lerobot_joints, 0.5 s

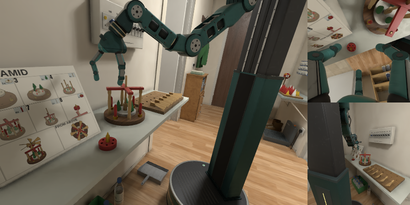R joints -15 44 72 -11 -77 -165, 644 134 1001, 0 0 -100, -100 2 0, 97, tips 0 -57 153, 49 28 153, -50 29 153. Torso joints 738. Base. Camera 605 722 1112, -20 -92 -32, -98 18 9
{"j1.pos": -15.4, "j2.pos": 43.8, "j3.pos": 72.0, "j4.pos": -10.9, "j5.pos": -77.5, "j6.pos": -164.9, "grip.pos": 66, "thumb_x.pos": 0.0, "thumb_y.pos": -57.0, "thumb_z.pos": 152.6, "index_x.pos": 49.0, "index_y.pos": 28.3, "index_z.pos": 152.8, "middle_x.pos": -49.7, "middle_y.pos": 28.7, "middle_z.pos": 152.7, "t1.pos": 737.9, "forward.pos": 0.0, "left.pos": 0.0, "turn_left.pos": 0.0}

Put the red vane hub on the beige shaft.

{"j1.pos": -15.4, "j2.pos": 43.7, "j3.pos": 72.1, "j4.pos": -10.9, "j5.pos": -77.5, "j6.pos": -164.8, "grip.pos": 66, "thumb_x.pos": 0.0, "thumb_y.pos": -57.3, "thumb_z.pos": 152.6, "index_x.pos": 49.3, "index_y.pos": 28.4, "index_z.pos": 152.8, "middle_x.pos": -49.8, "middle_y.pos": 29.1, "middle_z.pos": 152.6, "t1.pos": 694.8, "forward.pos": 0.0, "left.pos": 0.0, "turn_left.pos": 0.0}
